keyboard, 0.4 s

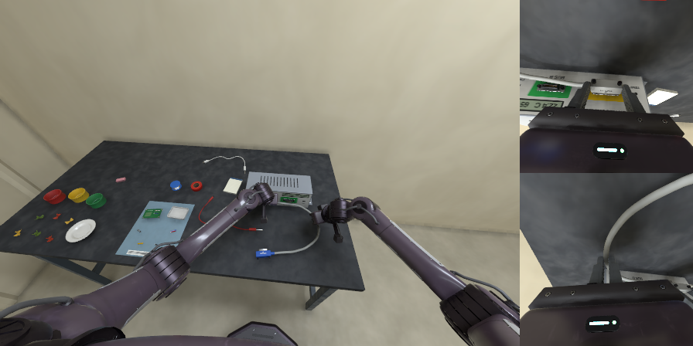R 251 711 417, -9 91 39, -97 0 -24, 8. L 22 693 499, 5 88 48, -99 0 11, 59. Base. Camera 763, 0 71 70, 100 0 0

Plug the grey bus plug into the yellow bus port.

R> f16 s1 x8 L> r1 w1 z26
